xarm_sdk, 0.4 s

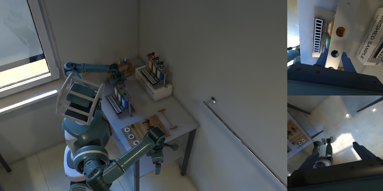R 362 -316 472, 0 0 -100, 0 -100 0, 110. L 269 512 182, 19 7 -98, 92 34 20, 44. Base. Camera 186 -981 1640, 12 68 -72, 99 -16 1
right.set_servo_cartesian([361.9, -316.1, 472.4, 180.0, 0.0, 0.0])
right.set_gripper_position(850)
left.set_servo_cartesian([269.3, 511.7, 181.5, 168.2, 0.0, 110.2])
left.set_gripper_position(337)
base.move(0.0, 0.0, 0.0)

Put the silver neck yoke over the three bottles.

right.set_servo_cartesian([361.7, -316.5, 472.3, 180.0, 0.0, 0.0])
left.set_servo_cartesian([269.3, 511.7, 179.5, 168.2, 0.0, 110.2])
left.set_gripper_position(276)
base.move(0.2, -0.1, 0.0)
